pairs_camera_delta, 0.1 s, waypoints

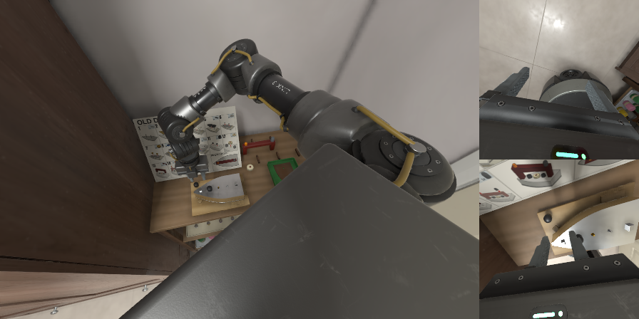R -172 75 691, 0 57 82, 99 -12 8, 38. L -277 961 594, 0 57 82, -32 -78 54, 110. Base. Head -40 55. Camera 1526, 0 -57 -82

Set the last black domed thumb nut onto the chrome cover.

R: position x=-17 y=-3 z=+12 rotation rx=+0.0 ry=-9.6 rz=-13.6 | L: position x=+1 y=-1 z=+0 | base forward=+0 left=+0 turn_left=+0.0 | head pan=+0.3 tilt=+0.0
